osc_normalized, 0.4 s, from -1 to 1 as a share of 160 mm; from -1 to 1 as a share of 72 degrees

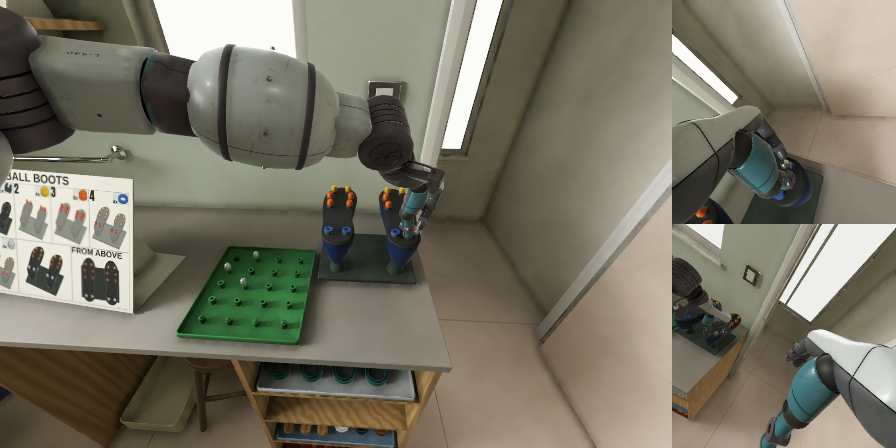R 468 -433 469, 0 0 -100, 100 0 0, 119, tips 21 -14 152, 30 130 154, 6 130 155. L 712 -144 173, 1 -1 -100, -71 70 -1, 10, tips 22 -37 153, 24 -79 155, 9 -54 93. Base. Head 3 36. Camera 243 4 514, 81 4 -59, 5 -100 0

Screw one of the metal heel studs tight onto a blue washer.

[0.000, 0.000, 0.000, 0.000, 0.000, 0.000, -1.00, 0.000, 0.000, 0.000, 0.000, 0.000, 0.000, 0.000, 0.000, 0.000, -0.010, 0.010, 0.001, -0.001, 0.002, 0.481, 0.83, 0.000, 0.000, 0.000, 0.000, 0.000, 0.000, 0.000, 0.000, 0.000, 0.000, 0.000, 0.000, 0.000, 0.000]
